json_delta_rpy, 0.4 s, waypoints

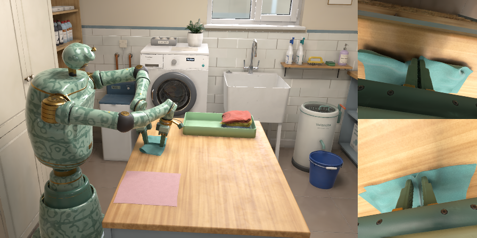R 546 0 16, -16 1 -99, -8 -100 0, 18. L 459 12 15, 17 -2 -98, 9 100 0, 3. Base. Camera 702 -1603 778, -4 93 -36, 100 5 1

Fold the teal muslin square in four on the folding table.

{"right": {"position": {"x": -4.4, "y": 0.0, "z": -2.6}, "rotation": {"roll": 0.0, "pitch": 0.6, "yaw": 0.0}, "grip": 0.33}, "left": {"position": {"x": 0.1, "y": 0.5, "z": -3.4}, "rotation": {"roll": 0.0, "pitch": 0.1, "yaw": 0.1}, "grip": 0.05}, "base": {"forward": 0.0, "left": -0.2, "turn_left": 0.0}}
